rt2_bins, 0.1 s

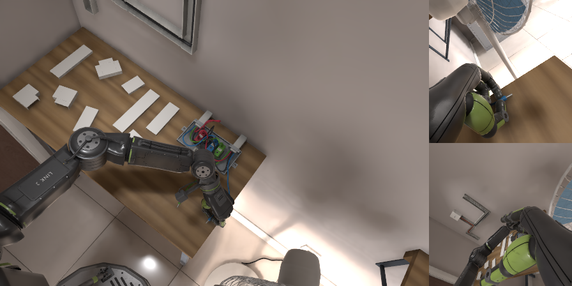R 308 -170 384, -11 99 -1, 99 11 -1, 96, tips 15 -12 123, 21 106 124, 4 106 125, -13 107 122, -28 104 102. L 537 26 2, -19 -3 -98, -21 98 1, 0, tips 17 -38 105, 19 -54 108, 6 -44 64, -10 -41 57, -21 -41 52. Base. Camera 321 -88 1043, 33 27 -90, 80 -59 11

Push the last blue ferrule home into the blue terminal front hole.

0 128 128 128 128 128 128 0 128 128 128 128 128 128 128 128 128 128 128 128 128 128 128 132 133 134 130 117 131 255 127 130 131 126 126 131 128 127 126 128 127 127 128 128 127 128 128 128
